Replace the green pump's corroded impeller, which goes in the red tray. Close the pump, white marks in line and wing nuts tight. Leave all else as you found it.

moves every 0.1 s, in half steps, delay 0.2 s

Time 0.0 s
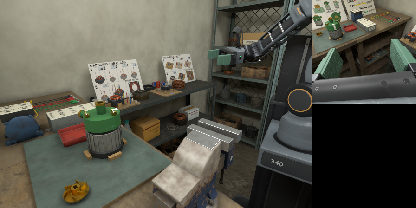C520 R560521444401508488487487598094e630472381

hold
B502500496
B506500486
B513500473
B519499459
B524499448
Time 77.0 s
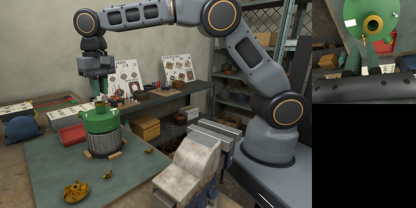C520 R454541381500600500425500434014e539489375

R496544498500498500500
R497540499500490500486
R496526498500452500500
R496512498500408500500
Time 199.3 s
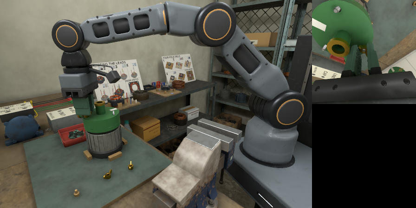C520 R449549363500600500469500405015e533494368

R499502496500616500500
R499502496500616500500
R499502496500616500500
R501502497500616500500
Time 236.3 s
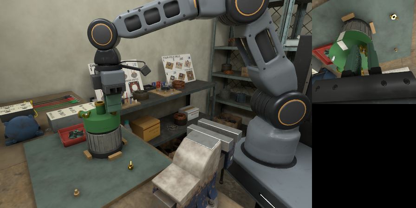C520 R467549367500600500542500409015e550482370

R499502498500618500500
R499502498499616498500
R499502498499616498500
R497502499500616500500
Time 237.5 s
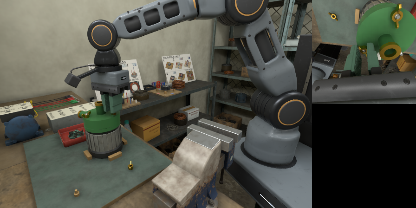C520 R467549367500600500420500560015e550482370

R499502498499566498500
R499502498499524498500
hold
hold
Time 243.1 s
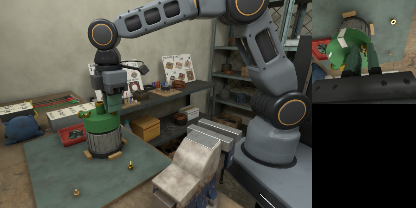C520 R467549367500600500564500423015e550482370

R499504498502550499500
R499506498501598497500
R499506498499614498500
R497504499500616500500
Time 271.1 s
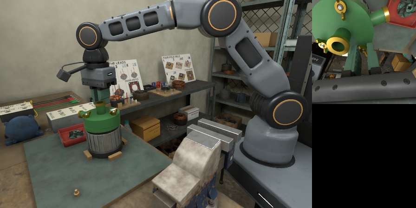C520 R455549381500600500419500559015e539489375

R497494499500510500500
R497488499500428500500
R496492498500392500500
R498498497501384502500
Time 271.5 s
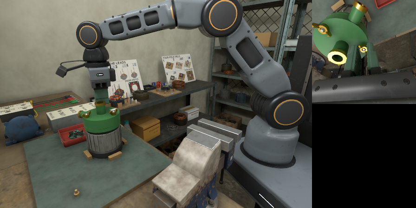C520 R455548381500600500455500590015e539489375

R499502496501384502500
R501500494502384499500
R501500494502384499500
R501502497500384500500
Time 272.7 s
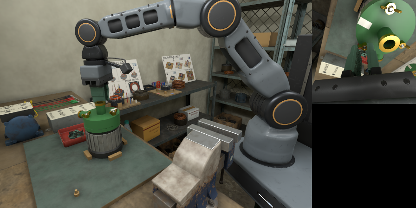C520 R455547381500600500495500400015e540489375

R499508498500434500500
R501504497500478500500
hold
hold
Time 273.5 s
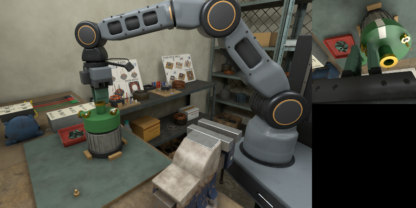C520 R455548381501600500551500414015e539489375

R497502499500616500500
R498502501500616500500
R498502501500616500500
R499502498500616500500
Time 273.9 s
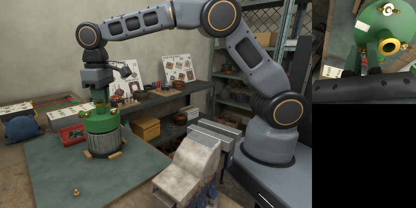C520 R455549381500600500466500406015e539489375

R499502498500616500500
R501502497500616500500
R501502497500616500500
R499500496499616498500
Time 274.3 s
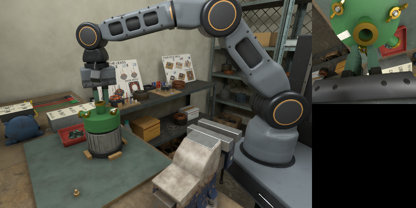C520 R455549381500600500406500466015e539489375

R499500496499616498500
R499502498500614500500
R499502498500616500500
R497500499500600500500
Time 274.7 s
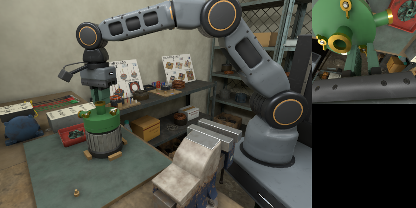C520 R455549381500600500415500552015e539489375

R497494499502518499500
R497488499502430499500
R498492497500392500500
R498498497500384500500
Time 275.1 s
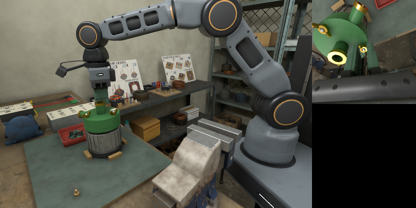C520 R455548381500600500455500589015e539489375

R501502497501384502500
R502502496501384502500
R501500494500384500500
R498500497500384500500
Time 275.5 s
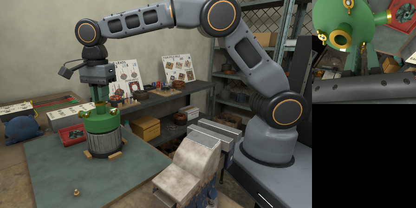C520 R455547381500600500403500525015e540488375

R499502498500384500500
R500502500502384499500
R499502498502384499500
R499502496500386500500
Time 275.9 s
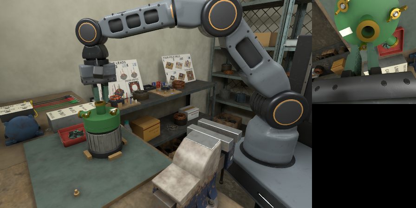C520 R455547381500600500419500441015e540489375

R501500494500384500500
R501502497500384500500
R501508497500384500500
R501512497501400502500
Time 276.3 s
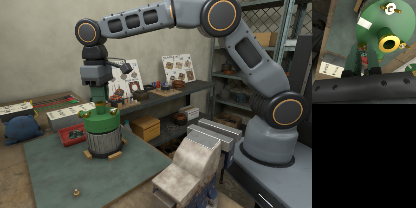C520 R455547381501600500495500400015e539489375

R501510497501482502500
R499508498500570500500
R499506498500610500500
R500504500500616500500
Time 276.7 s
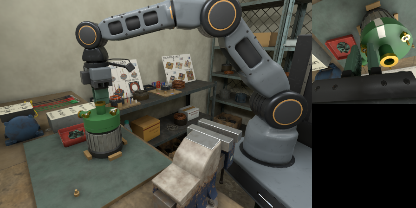C520 R455548381500600500549500413015e539489375

R500502500500616500500
R500502500499616498500
R500502500499616498500
R500502500500616500500
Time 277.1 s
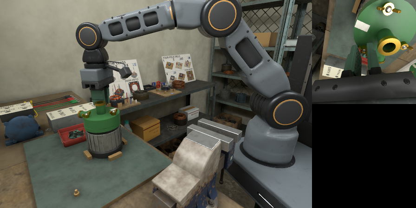C520 R455549381500600500456500410015e539489375

R499502498500616500500
R501500497500616500500
R501500497500616500500
R501500497500616500500
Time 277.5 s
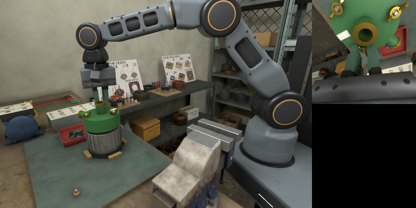C520 R455549381500600500403500477015e539489375

R499500496500614500500
R498500497500616500500
R499502498500616500500
R500502500500610500500
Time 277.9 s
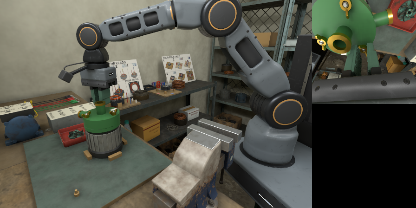C520 R455549381500600500414500551015e540489375

R498502501500568500500
R497502499500524500500
hold
hold
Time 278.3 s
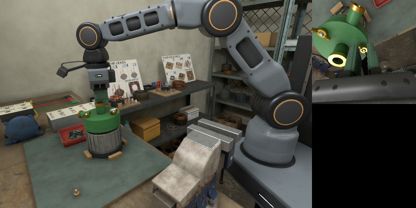C520 R455549381500600501470499596015e539489375

hold
hold
R497494499500450500500
R497486499500400500500
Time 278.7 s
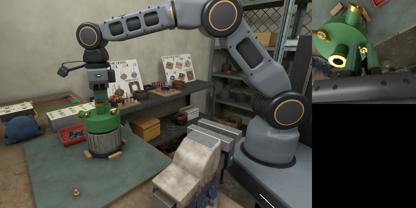C520 R455549381500600501472499596015e539489375

R498490497500386500500
R499498496502384499500
R499502496503384501500
R501500494501384502500
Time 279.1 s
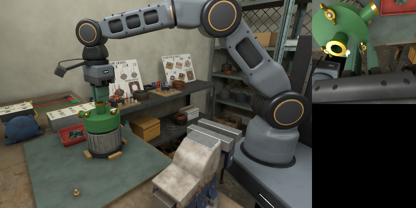C520 R455547381500600500417500556015e539489375

R503498493500384500500
R501502497500384500500
R499504498500384500500
R499502498500386500500
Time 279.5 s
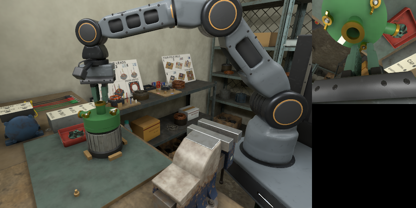C520 R455547381500600500402500481015e540489375

R499502498502386499500
R501502497502384499500
R502500496500384500500
R501502497500384500500
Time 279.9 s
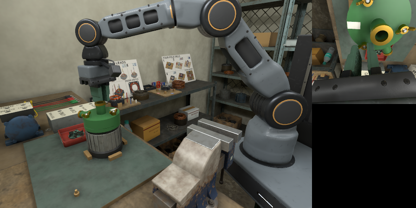C520 R455547381500600500452500412015e539489375

R499506498500384500500
R501512497500400500500
R501512497500484500500
R501508497501570502500
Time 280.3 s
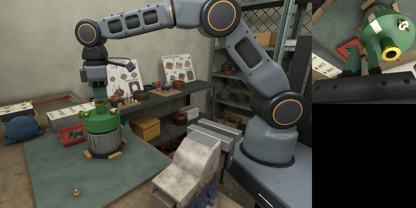C520 R455547381501600500538500408015e539489375

R499504498500608500500
R499502498500618500500
R499502498500618500500
R500502500500616500500
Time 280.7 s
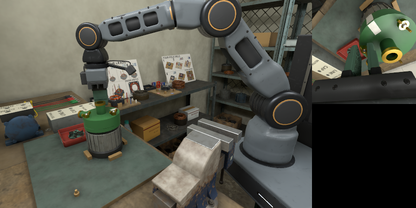C520 R455549381500600500500500400015e539489375

R498502501500614500500
R498502501499616498500
R499502498499618498500
R501502497500618500500
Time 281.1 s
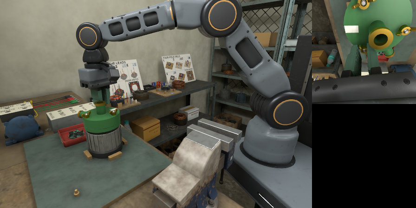C520 R455549381500600500430500429015e539489375

R501502494500616500500
R499500496500616500500
R498502497500614500500
R499502498500616500500
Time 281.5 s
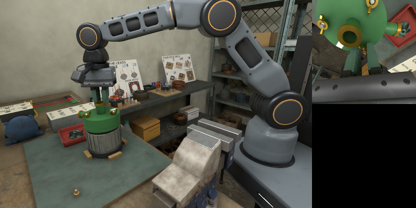C520 R455549381500600500401500511015e539489375

R499502498500616500500
R499500498500600500500
R499492498500518500500
R497486499500430500500
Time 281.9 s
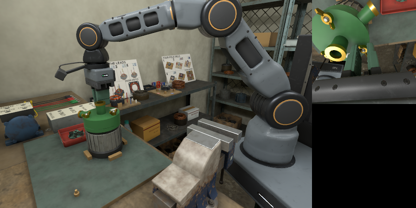C520 R455549381500600500453500588015e539489375

R496492498500392500500
R498500497502384499500
R499502496502382499500
R499500496500384500500
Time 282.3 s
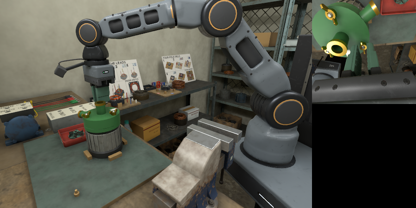C520 R455547381500600500424500565015e539489375

R502500496500384500500
R501502497500386500500
R501502497500386500500
R501502497500384500500
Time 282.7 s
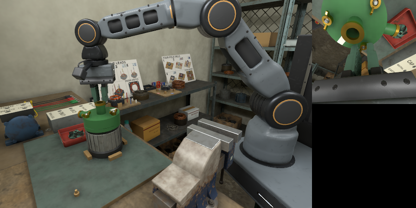C520 R455547381500600500402501481015e539489375

R501500497501382502500
R499500498500384500500
R501500497500384500500
R501504497500386500500
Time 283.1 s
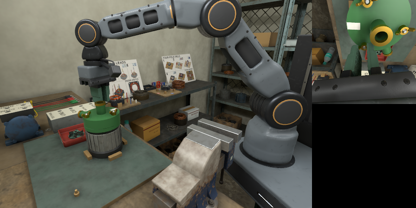C520 R455547381500600500452500412015e540489375

R501508497500384500500
R499512498500392500500
R499508498501434502500
R502502499501478502500
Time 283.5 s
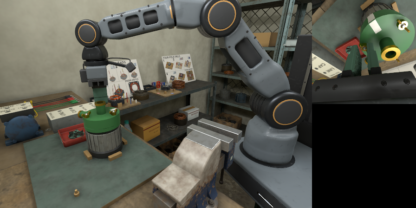C520 R455548381501600500538500408015e539489375

hold
hold
R499506498500550500500
R499508496500598500500
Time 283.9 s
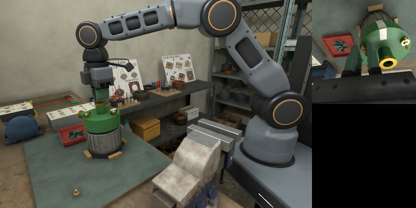C520 R455548381500600500563500423015e539489375

R499506496499614498500
R499502498499616498500
R500502500500616500500
R500502500500616500500
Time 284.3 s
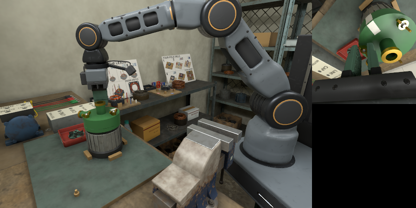C520 R455549381500600500510500401015e539489375

R500502500500616500500
R499502498500616500500
R499502498499616498500
R501500497499616498500
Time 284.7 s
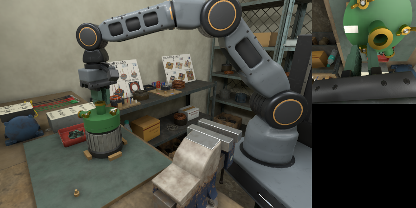C520 R455549381500600500422500437015e539489375

R501500497500616500500
R501500497500616500500
R499500498500616500500
R498502497500616500500
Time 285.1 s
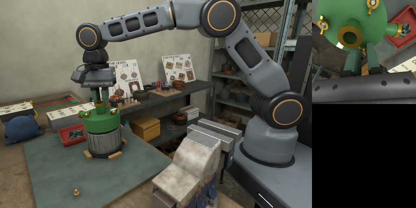C520 R455549381500600500400500510015e539489375

R499502498500616500500
R499500498500600500500
R497492499500518500500
R497486499502430499500
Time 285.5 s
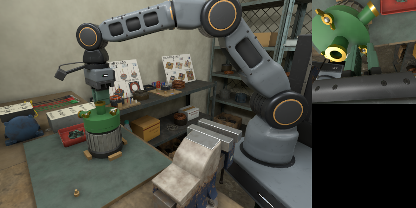C520 R455549381500600500444500583015e539489375

R499492498502392499500
R498500497500384500500
R499502496500384500500
R502500496500384500500
